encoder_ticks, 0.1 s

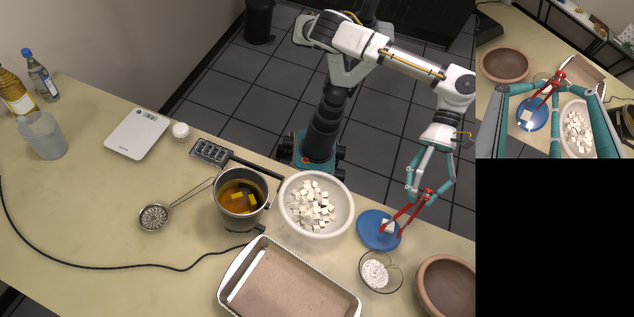R joints 132 -4 -106 66 -99 79 -10, 717 143 259, 75 -14 -65, -18 -98 0, 13, tips 0 -29 199, 5 3 199, -4 4 200. Torso joints 280. Base. Camera 1233 -253 1040, -57 -9 -82, -20 98 3
3548,2008,846,2804,925,2946,1933,13,0,-29,199,5,3,199,-4,4,200,280,0,0,2048

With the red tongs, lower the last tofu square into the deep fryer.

3542,2007,841,2818,918,2942,1950,0,0,-20,197,-5,-2,195,7,-4,195,280,0,0,2048
